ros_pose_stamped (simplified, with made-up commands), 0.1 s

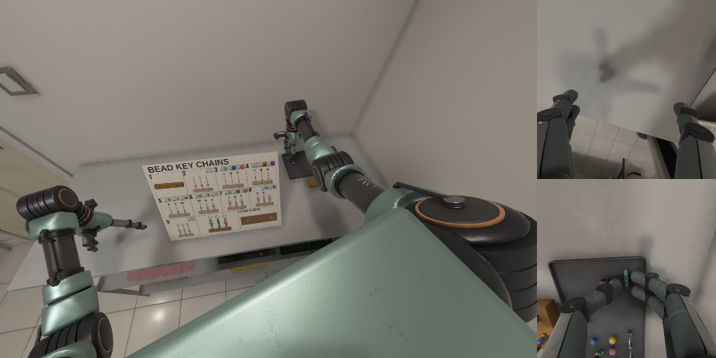R 625 -397 846, 0 0 -100, 97 -24 0, 13, tips 0 -15 145, 12 14 147, -12 14 147. L 522 340 876, 0 0 -100, 0 -100 0, 126, tips 0 75 145, 12 -74 147, -12 -74 147. Base. Camera 120 -32 1486, 52 -26 -81, -44 -90 0
right_pose: {position: {x: 0.6249, y: -0.3965, z: 0.8465}, orientation: {x: -0.788, y: -0.615, z: 0.002, w: 0.000}}
right_gripper: {position: 0.0125}
right_thumb: {thumb_x: 0.0000, thumb_y: -0.0154, thumb_z: 0.1455}
right_index: {index_x: 0.0115, index_y: 0.0141, index_z: 0.1467}
right_middle: {middle_x: -0.0115, middle_y: 0.0144, middle_z: 0.1468}
left_pose: {position: {x: 0.5217, y: 0.3398, z: 0.8760}, orientation: {x: -1.000, y: 0.000, z: 0.001, w: 0.000}}
left_gripper: {position: 0.1261}
left_thumb: {thumb_x: 0.0000, thumb_y: 0.0751, thumb_z: 0.1454}
left_index: {index_x: 0.0115, index_y: -0.0741, index_z: 0.1465}
left_middle: {middle_x: -0.0115, middle_y: -0.0741, middle_z: 0.1465}
base: {forward: 0.0000, left: 0.0000, turn_left: 0.000}

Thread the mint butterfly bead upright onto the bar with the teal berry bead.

right_pose: {position: {x: 0.6249, y: -0.3969, z: 0.8426}, orientation: {x: -0.789, y: -0.615, z: 0.001, w: -0.001}}
right_gripper: {position: 0.0126}
right_thumb: {thumb_x: 0.0000, thumb_y: -0.0152, thumb_z: 0.1454}
right_index: {index_x: 0.0115, index_y: 0.0142, index_z: 0.1467}
right_middle: {middle_x: -0.0115, middle_y: 0.0147, middle_z: 0.1467}
left_pose: {position: {x: 0.5222, y: 0.3399, z: 0.8758}, orientation: {x: -1.000, y: 0.000, z: 0.001, w: 0.000}}
